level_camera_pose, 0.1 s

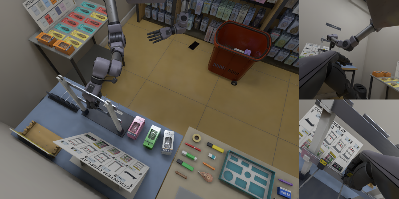R -289 854 433, -9 99 -13, -48 -16 -86, 7, tips 16 35 124, 21 58 125, 5 57 125, -12 43 55, -28 40 51. L 13 930 1055, -88 46 14, 38 50 78, 96, tips 15 12 123, 26 -105 124, 5 -106 125, -16 -106 122, -40 -102 103. Base. Camera 1072, -1 88 48, 100 1 0
R428714358491599487452484414007t500500500i500500500m500500500r500500500l500500500 L503733514412546514538550578096t500500500i500500500m500500500r500500500l500500500 B500500500

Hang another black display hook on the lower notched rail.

R427714358492599487455484412000t502518493i499490496m500491496
